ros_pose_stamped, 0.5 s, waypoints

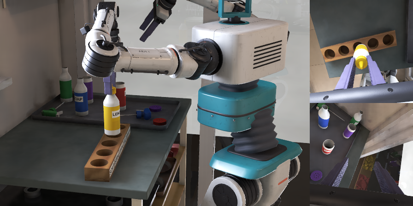R 633 -133 329, 63 12 -76, 64 -63 43, 74. L 324 335 237, 0 0 -100, 52 -85 0, 31. Base. Camera -858 1357 701, 66 -69 -31, -72 -69 0
right_pose: {position: {x: 0.6335, y: -0.1327, z: 0.3288}, orientation: {x: 0.841, y: 0.417, z: 0.330, w: 0.092}}
right_gripper: {position: 0.0737}
left_pose: {position: {x: 0.3237, y: 0.3348, z: 0.2366}, orientation: {x: -0.963, y: -0.270, z: 0.002, w: 0.001}}
left_gripper: {position: 0.0311}
base: {forward: 0.0000, left: 0.0000, turn_left: 0.000}

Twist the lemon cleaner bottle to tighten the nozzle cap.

right_pose: {position: {x: 0.6334, y: -0.1287, z: 0.3168}, orientation: {x: 0.842, y: 0.418, z: 0.330, w: 0.091}}
left_pose: {position: {x: 0.3181, y: 0.3480, z: 0.2204}, orientation: {x: -0.925, y: -0.379, z: 0.001, w: 0.003}}
left_gripper: {position: 0.0184}
base: {forward: -0.0001, left: 0.0000, turn_left: 0.000}
